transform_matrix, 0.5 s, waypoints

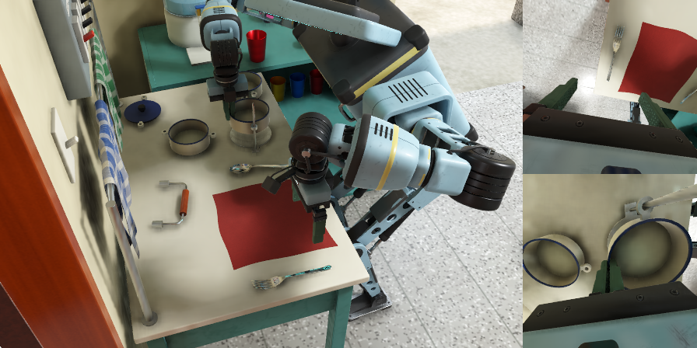R 433 -118 216, 0 0 -100, -100 5 0, 3. L 395 431 344, 0 0 -100, 0 -100 0, 110. Base. Camera 662 1095 1145, -18 -70 -69, -96 28 -3
right matrix: -0.049 -0.999 0.002 0.433 -0.999 0.049 0.005 -0.118 -0.005 -0.002 -1.000 0.216; gripper: 0.003
left matrix: 1.000 0.000 0.001 0.395 0.000 -1.000 -0.001 0.431 0.001 0.001 -1.000 0.344; gripper: 0.110
base: 0.000 0.000 0.000

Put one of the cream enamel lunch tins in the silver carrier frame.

right matrix: -0.049 -0.999 0.000 0.433 -0.999 0.049 0.005 -0.118 -0.005 0.000 -1.000 0.185; gripper: 0.000
